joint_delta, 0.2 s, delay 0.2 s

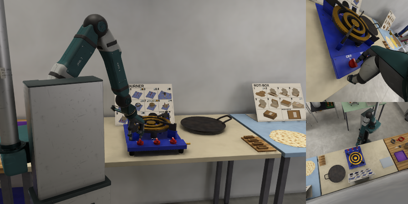R joints 81 28 135 -14 0, 139 -416 926, -2 11 -99, 15 -98 -11, 33, tips 15 14 124, 15 80 126, 7 43 74. Torso joints 708. Base. Camera -970 248 1464, 79 -55 -26, -56 -83 3

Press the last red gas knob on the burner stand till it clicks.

R500506498497500500t500500500i500500500m500500499
